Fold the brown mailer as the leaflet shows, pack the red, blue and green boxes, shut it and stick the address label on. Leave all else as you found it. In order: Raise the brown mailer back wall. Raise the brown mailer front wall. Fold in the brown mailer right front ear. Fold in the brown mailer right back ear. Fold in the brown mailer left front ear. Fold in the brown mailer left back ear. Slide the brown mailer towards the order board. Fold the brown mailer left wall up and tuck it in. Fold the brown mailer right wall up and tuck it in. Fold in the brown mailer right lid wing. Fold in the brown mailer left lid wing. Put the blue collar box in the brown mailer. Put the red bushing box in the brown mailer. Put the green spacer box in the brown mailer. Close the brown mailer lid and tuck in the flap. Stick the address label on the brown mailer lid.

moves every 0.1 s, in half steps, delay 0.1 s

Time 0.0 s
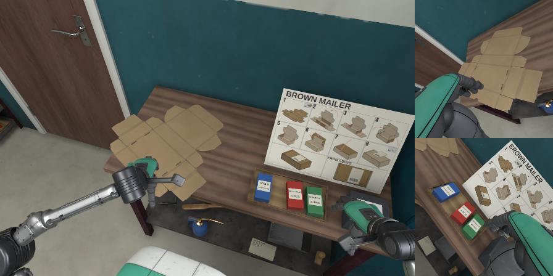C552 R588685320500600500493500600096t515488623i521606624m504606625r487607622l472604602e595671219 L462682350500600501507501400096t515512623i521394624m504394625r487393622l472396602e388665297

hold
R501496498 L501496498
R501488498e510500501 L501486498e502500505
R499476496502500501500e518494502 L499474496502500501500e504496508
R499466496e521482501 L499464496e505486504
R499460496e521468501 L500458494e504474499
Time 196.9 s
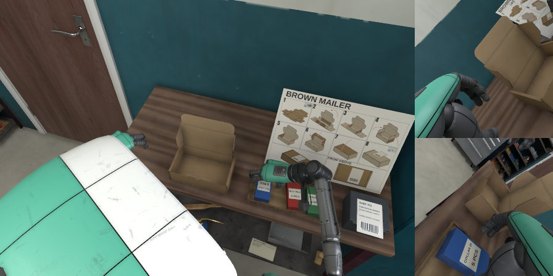C552 R550723374492596526404486524072t515503624i524590625m507590625r490540566l478539560e570677277 L442695388522588542432545442043t515483624i523425625m506424625r490460566l479461560e367668285

R501520503500498500500
R499522502
R500522500
R501522498
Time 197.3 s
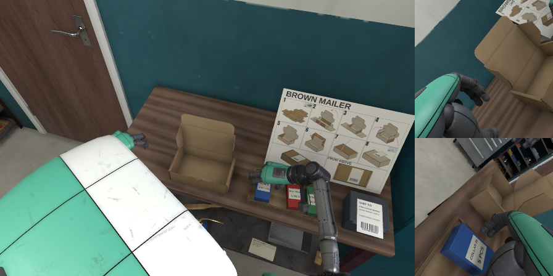C552 R550728375492596526404486523072t515503624i524590625m507590625r490540566l478539560e568677278 L442695388522588542432545442043t515483624i523425625m506424625r490460566l479461560e367668285

R501520498
R500512500
hold
hold
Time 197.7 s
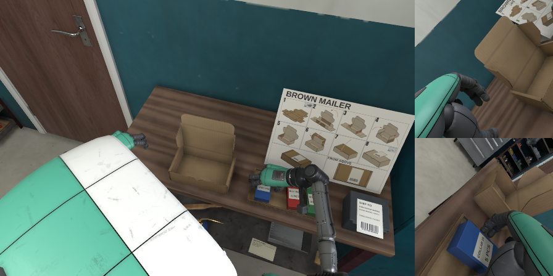C552 R550731375492596526404486523072t515503624i524590625m507590625r490540566l478539560e568677279 L442695388522588542432545442043t515483624i523425625m506424625r490460566l479461560e367668285

R500502500t500506500i500494500m500494500
Rt500511500i500488500m500489500
Rt500512500i500488500m500488500
Rt501512500i500488500m500488500
Rt500510500i500501500m500502500
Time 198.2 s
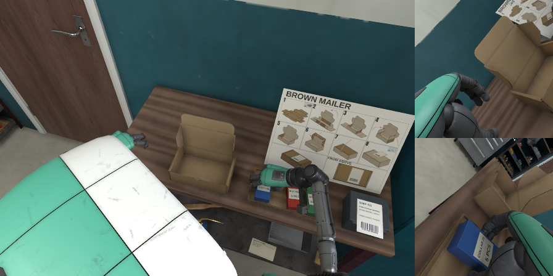C552 R550731375492596526404486523054t515512624i524580625m507581625r490540566l478539560e568677279 L442695388522588542432545442043t515483624i523425625m506424625r490460566l479461560e367668285

Rt501503500i500499500m499500500
Rt501510499i499495499m500496499r500500498l500501498
Rt502516497i499489498m500489497r500500497l501500497
Rt502517497r500500497l501501497
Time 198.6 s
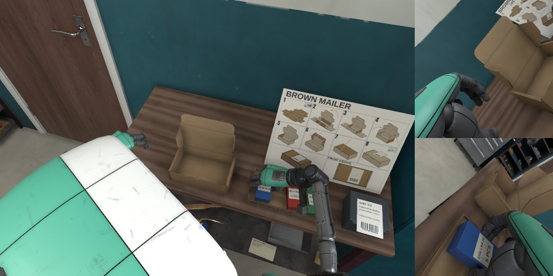C552 R550731375492596526404486523048t515515624i524578625m506579625r490540565l478539558e568677279 L442695388522588542432545442043t515483624i523425625m506424625r490460566l479461560e367668285

Rt502519497i499488499m499488498r500500497l501501497
Rr500500497
R500500500r500500497l500500498
Rt502520496i499489498r500500497l500500498
hold
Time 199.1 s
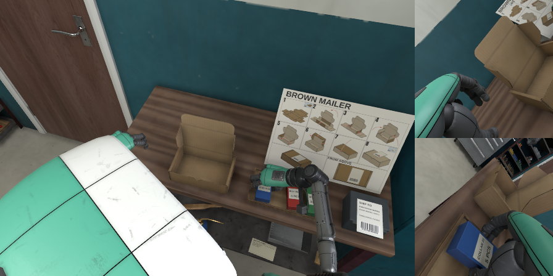C552 R550731375492596526404486523047t515515624i524577626m506577625r490540560l479540554e567677279 L442695388522588542432545442043t515483624i523425625m506424625r490460566l479461560e367668285

R500494500r500501497l500501498
R500480500
R496460499
R486438497t501521496r499501499l500501499
R464434487500502500500
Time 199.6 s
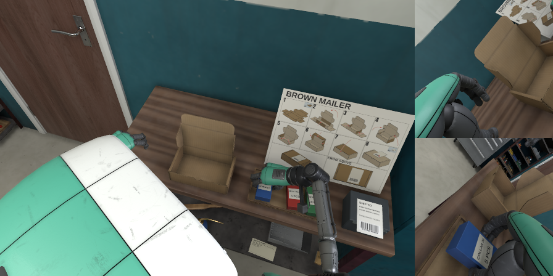C552 R550728375492596526404486523047t515515624i523576625m506577625r490541557l478541552e568677278 L442695388522588542432545442043t515483624i523425625m506424625r490460566l479461560e367668285

R432440478500504500500
R405454474500506500500t500521496r500502499
R395464479499506502500
R393476496499504502500
